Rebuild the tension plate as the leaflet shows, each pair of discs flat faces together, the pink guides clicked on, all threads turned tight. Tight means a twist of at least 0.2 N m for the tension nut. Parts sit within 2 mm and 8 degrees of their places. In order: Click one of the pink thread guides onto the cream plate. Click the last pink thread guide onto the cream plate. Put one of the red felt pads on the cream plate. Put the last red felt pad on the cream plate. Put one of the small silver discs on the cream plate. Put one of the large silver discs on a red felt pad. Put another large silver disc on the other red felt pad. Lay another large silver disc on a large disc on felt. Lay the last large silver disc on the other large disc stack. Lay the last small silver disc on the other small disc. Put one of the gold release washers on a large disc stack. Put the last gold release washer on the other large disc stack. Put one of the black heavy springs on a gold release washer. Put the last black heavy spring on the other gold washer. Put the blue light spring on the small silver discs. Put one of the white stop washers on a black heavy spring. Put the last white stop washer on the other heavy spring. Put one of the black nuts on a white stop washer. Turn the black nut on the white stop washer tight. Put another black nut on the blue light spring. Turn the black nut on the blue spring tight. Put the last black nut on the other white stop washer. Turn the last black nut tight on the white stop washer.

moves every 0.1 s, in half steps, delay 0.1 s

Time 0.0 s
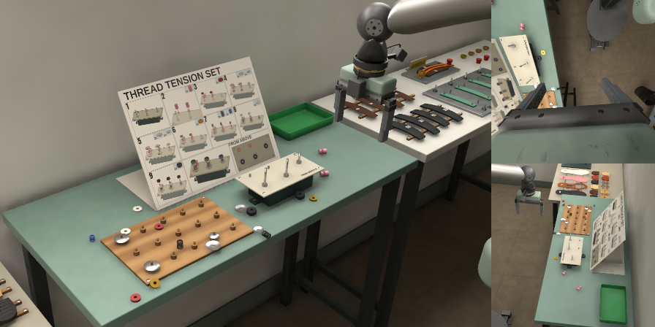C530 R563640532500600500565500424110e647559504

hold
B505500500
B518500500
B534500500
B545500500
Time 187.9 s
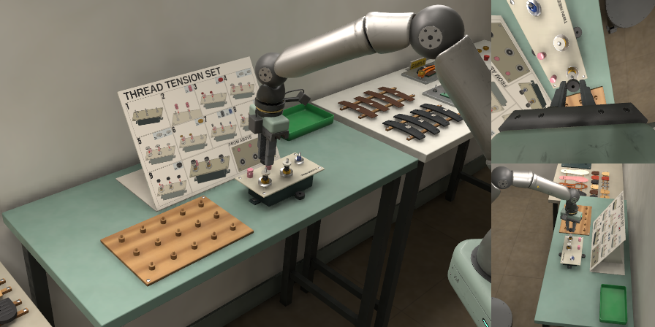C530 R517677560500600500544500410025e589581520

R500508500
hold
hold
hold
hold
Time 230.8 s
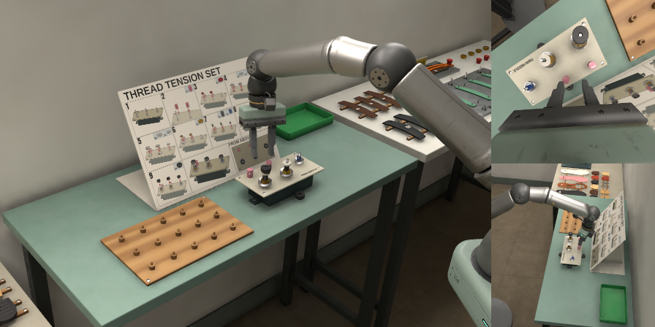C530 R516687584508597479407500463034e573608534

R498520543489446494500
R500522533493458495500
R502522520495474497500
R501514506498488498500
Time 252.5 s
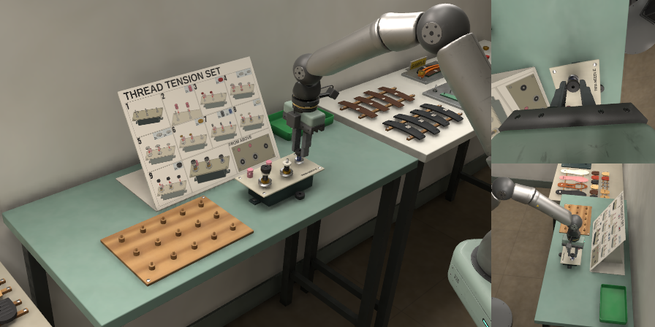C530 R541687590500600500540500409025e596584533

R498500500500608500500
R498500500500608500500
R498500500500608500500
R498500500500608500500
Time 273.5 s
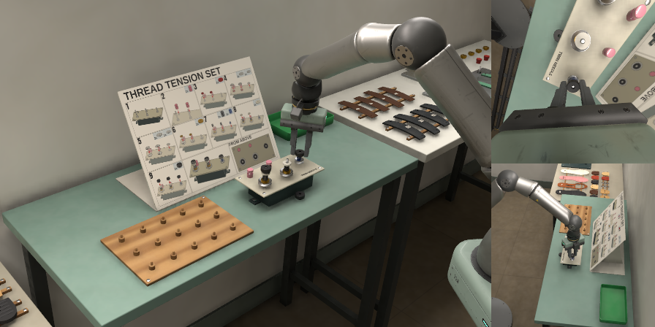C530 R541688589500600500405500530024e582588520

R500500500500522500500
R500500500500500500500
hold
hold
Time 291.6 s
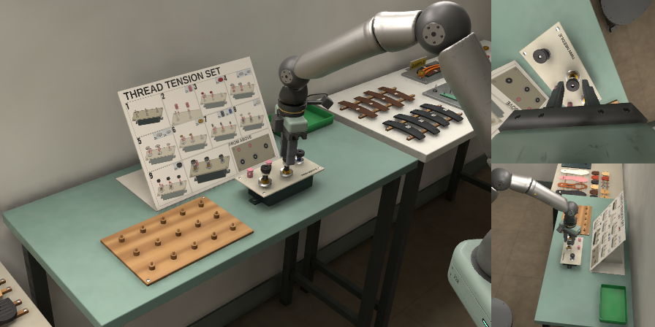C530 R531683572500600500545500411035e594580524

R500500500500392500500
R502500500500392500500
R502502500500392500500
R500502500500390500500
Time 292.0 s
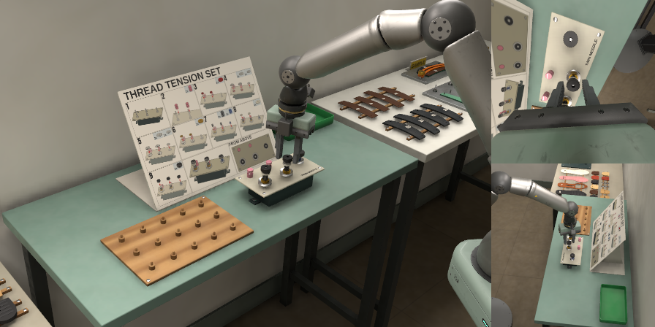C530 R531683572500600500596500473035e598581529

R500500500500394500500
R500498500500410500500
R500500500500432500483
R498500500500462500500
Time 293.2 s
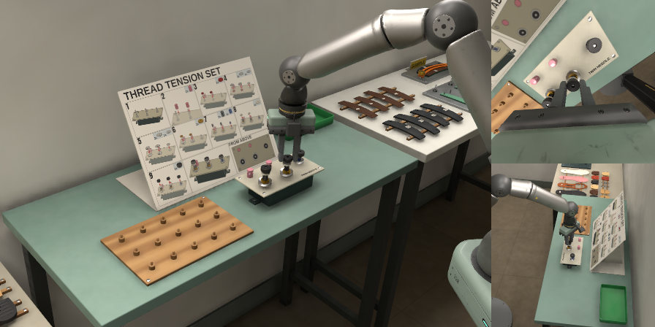C530 R531683572500600500599500487025e599581530

R498500500500610500500
R500500500500610500500
R500500500500608500500
R500500500500608500500
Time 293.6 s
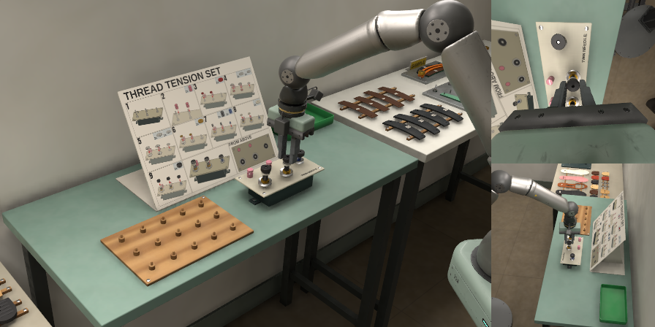C530 R531683572500600500557500418025e595580525

R500500500500610500500
R500500498500610500500
R500500498500608500500
R500500498500608500500
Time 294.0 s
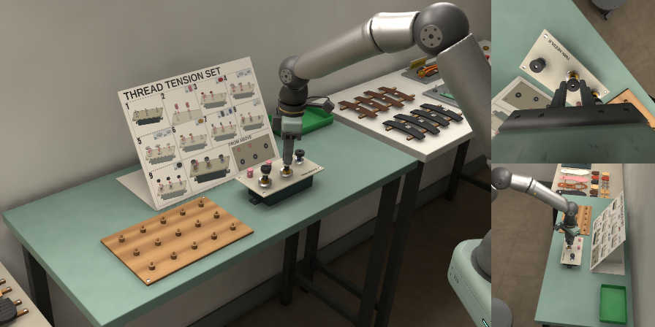C530 R531683572500600500477500403025e591581520

R502500498500608498500
R502500498500608498500
R499500496500608500500
R499500496500608500500
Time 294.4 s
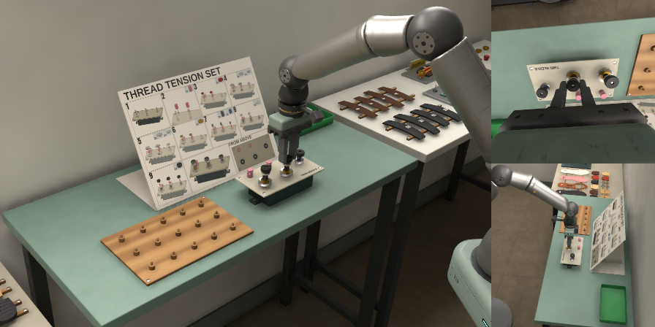C530 R531683572500600500413500451025e586581515

R499500496500608500500
R499500496500610500500
R499500496500610500500
R499500496498608500500
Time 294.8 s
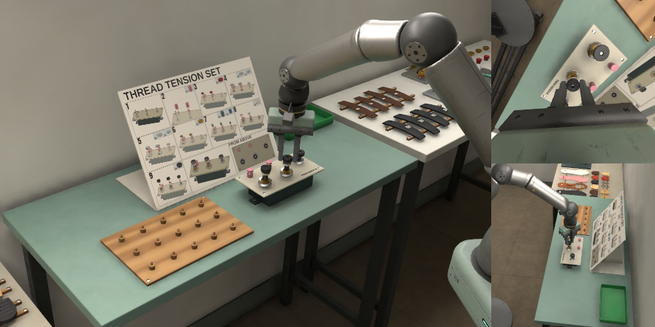C530 R531683573500600500402500522025e583583511

R497500496498608500500
R497500496500608500500
R497500496500608500500
R497500496500608500500
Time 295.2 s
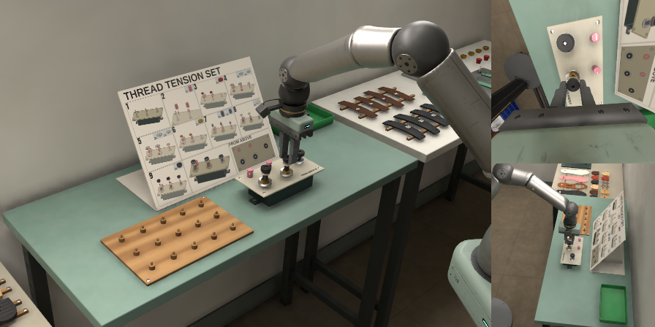C530 R531683572500600500450500587025e578585506

R497500496500606500500
R495500497500590500500
R496500499500568500500
R496500499500538500500
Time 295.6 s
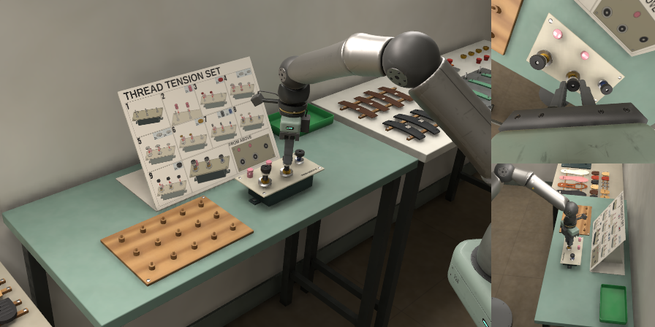C530 R531683572501600500526500597025e573589500

hold
R496500499500502502500
hold
hold
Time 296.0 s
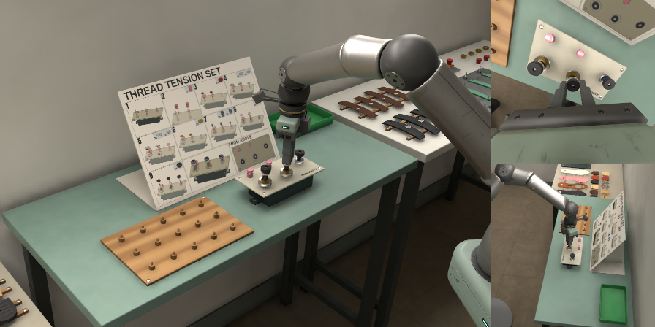C530 R531683572500600500532500595025e572589500

R500500500500500500500
hold
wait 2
R498500498500470500510
R496500499500440500500
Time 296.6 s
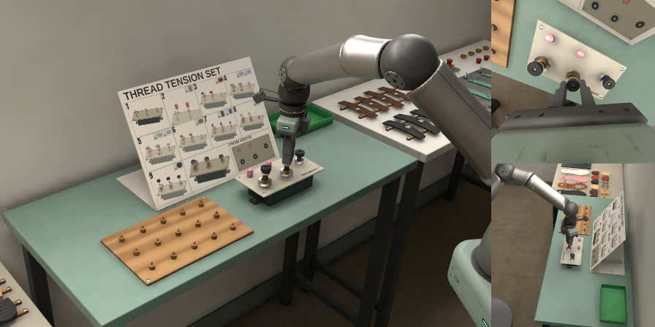C530 R531683572500600500530500596026e572589500

R498500500500416500500
R500500500500400500500
R502500500500392500500
R500500500498392500500
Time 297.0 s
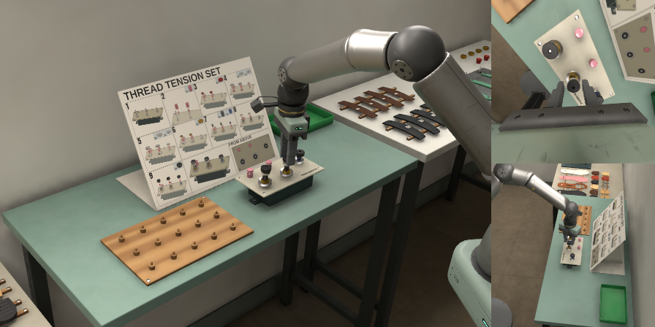C530 R531683572500600500454500589035e577586505

R500500500498392500500
R500500500500392500500
R500500500500392500500
R500500502500392500500
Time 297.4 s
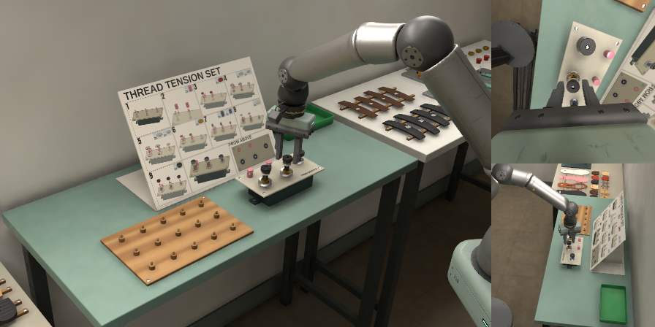C530 R531683572501600500403501526035e582583510

R500500500500392500500
R502500500498392500500
R500500500498392500500
R500500500500392500500
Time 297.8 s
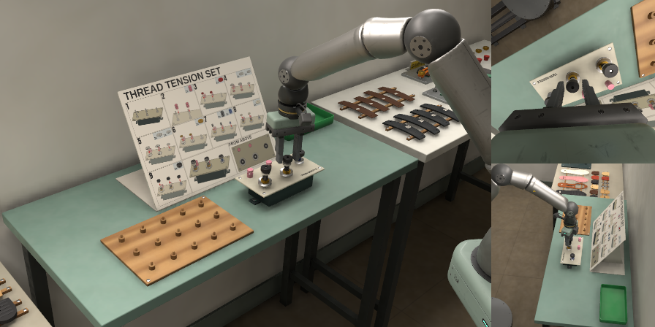C530 R531683572500600500416500446035e587581516

R500500500500392500500
R500500500500392500500
R500500500500392500500
R500500500500392500500
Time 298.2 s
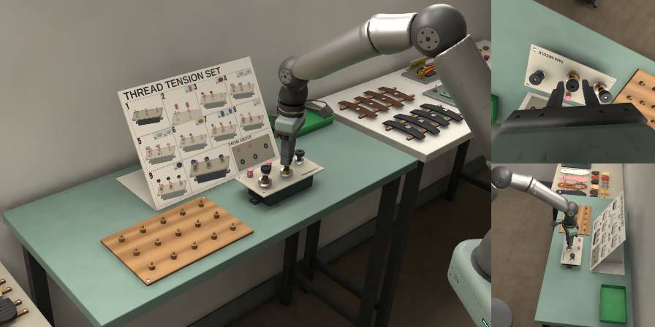C530 R531683572500600500483500402035e591581520

R500500500500392500500
R500500500500392500500
R500500500500392500500
R500500500498392500500
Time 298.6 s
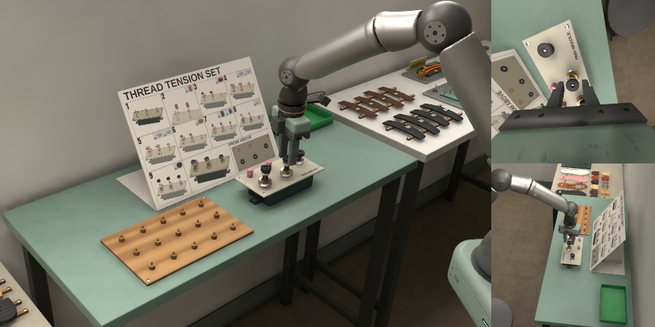C530 R531683572500600500561500420035e595580525

R500500500498392500500
R500500500500392500500
R500500500500392500500
R500500500500396500500
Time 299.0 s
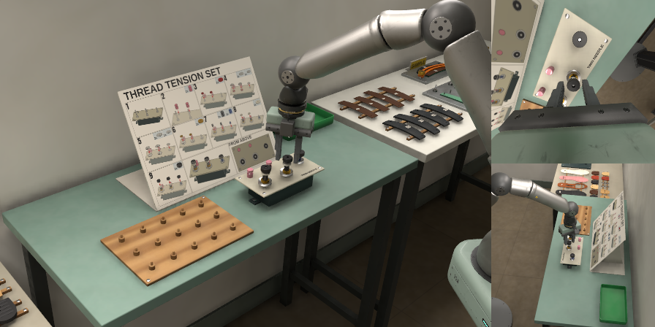C530 R531683572501600500600499491035e599581531

R500500500500410500500
R500500500500430500483
R500500500500462500500
hold
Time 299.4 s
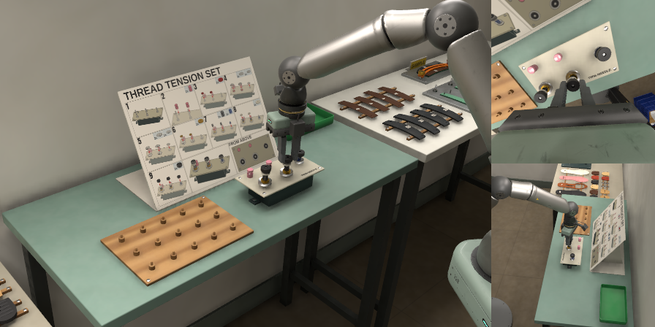C530 R531683572501600500591499542024e601582534

hold
R498500500500506502500
R498500500500528502500
R498500500500556502500
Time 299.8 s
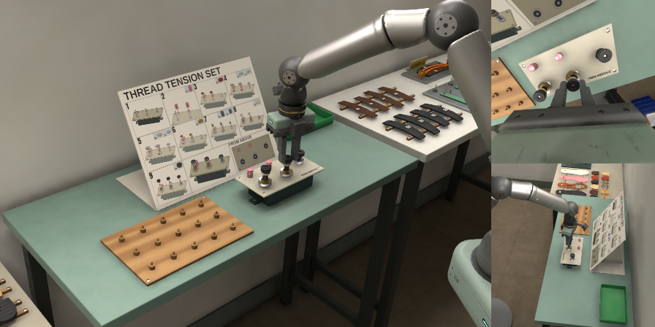C530 R531683572501600500594499534024e601582534

R498500500500582502500
R498500500500600502500
R498502500500608500500
R498502500500608500500
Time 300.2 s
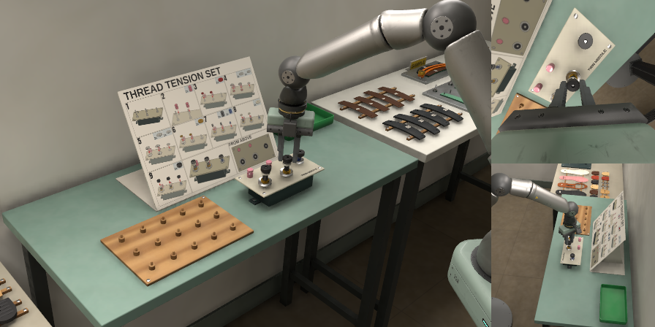C530 R531683572501600500593499464024e597581529

R500500500500608500500
R500500500500608500500
R500500500502608500500
R500500500500608500500
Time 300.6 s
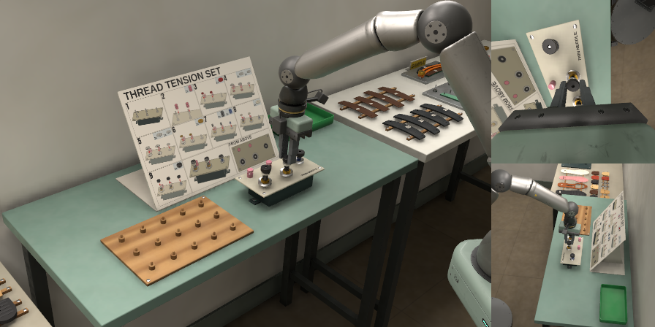C530 R531683572500600500537500407024e594580524

R500500498500608500500
R500502498500608500500
R500500498500608500500
R502500498500608498500
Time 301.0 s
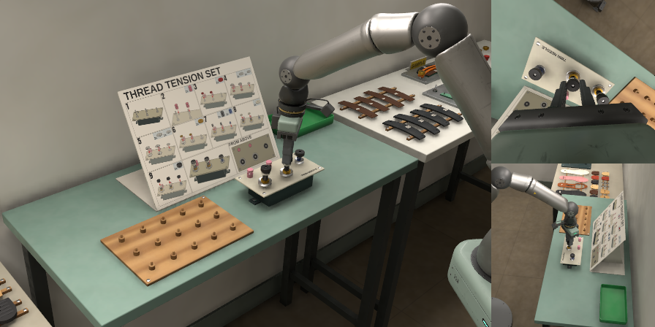C530 R531683572500600500457500410024e590581519

R500500498500608498500
R500500498500608498500
R499502496500608500500
R499502496500610500500
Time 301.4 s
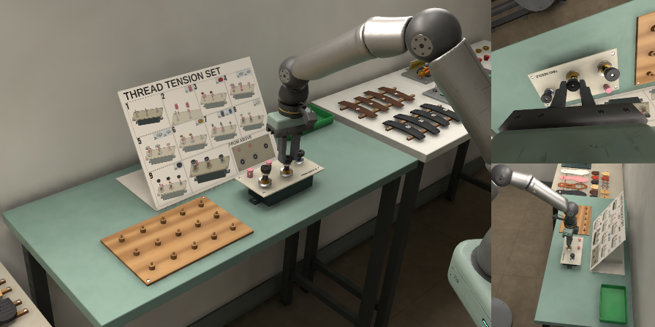C530 R531683572500600500404500471024e585582514

R499500496500608500500
R499500496500608500500
R499500496500608500500
R497502496500608500500
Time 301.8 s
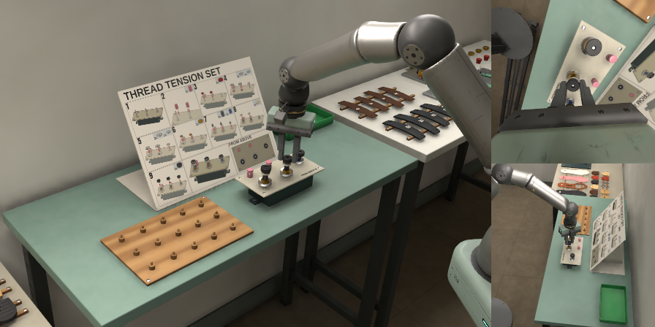C530 R531683572500600500414500551024e581584508

R497502496500608500500
R497502496500608500500
R497502496500608500500
R497500496500604500500
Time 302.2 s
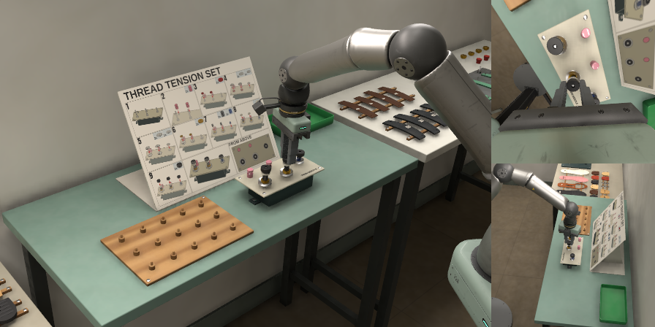C530 R531683572500600500469500595024e577586504

R497500496500590500500
R496500499500570500500
R496500499500538500500
hold
